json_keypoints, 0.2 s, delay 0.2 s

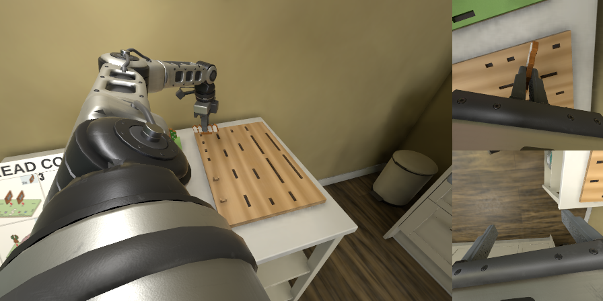R 401 46 347, 0 0 -100, 0 100 0, 110. L 293 702 104, -3 8 -100, 61 79 5, 7. Base. Head 64 39. Camera 77 77 519, 34 70 -63, 90 -44 0
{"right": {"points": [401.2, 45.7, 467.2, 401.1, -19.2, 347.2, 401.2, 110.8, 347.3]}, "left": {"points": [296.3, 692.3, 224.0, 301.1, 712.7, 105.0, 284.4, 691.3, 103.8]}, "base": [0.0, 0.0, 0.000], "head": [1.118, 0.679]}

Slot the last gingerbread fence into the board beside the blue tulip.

{"right": {"points": [401.2, 45.6, 467.5, 401.1, -19.3, 347.5, 401.2, 110.7, 347.5]}, "left": {"points": [276.6, 689.1, 224.0, 278.3, 701.5, 104.2, 271.2, 682.6, 103.8]}, "base": [-0.1, 0.0, 0.000]}
